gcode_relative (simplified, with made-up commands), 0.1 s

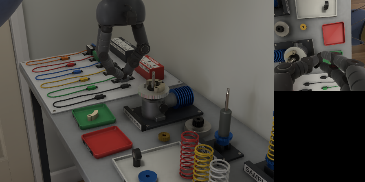R 490 237 165, 1 0 -100, -99 -16 -1, 3, tips 0 -13 177, 15 13 178, -15 12 179. Camera 421 -615 529, 11 89 -45, 99 -12 -1

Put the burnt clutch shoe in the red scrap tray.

G91 G1 X-7.2 Y-7.6 Z-1.5 A0.1 B-0.1 C9.0 S0.0
